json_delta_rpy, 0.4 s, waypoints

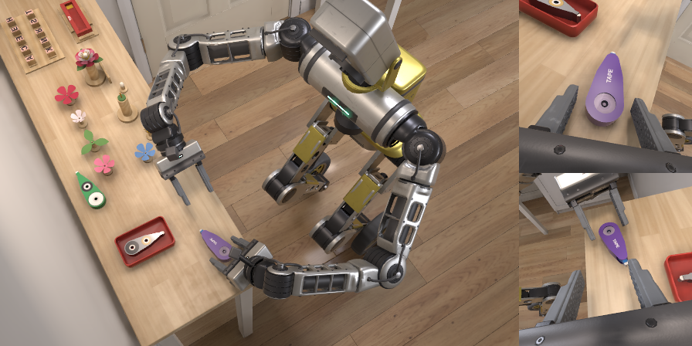R 506 -79 110, 10 76 -64, 99 -14 -1, 54. L 536 56 28, 9 -79 -60, -99 -12 0, 65. Base. Camera 756 411 1272, -31 -33 -89, -75 67 1

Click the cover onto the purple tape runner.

{"right": {"position": {"x": 0.3, "y": 0.0, "z": 0.1}}, "left": {"position": {"x": -20.4, "y": 29.0, "z": 62.7}, "rotation": {"roll": 0.1, "pitch": 0.0, "yaw": 0.0}}, "base": {"forward": -0.1, "left": 0.0, "turn_left": 0.0}}
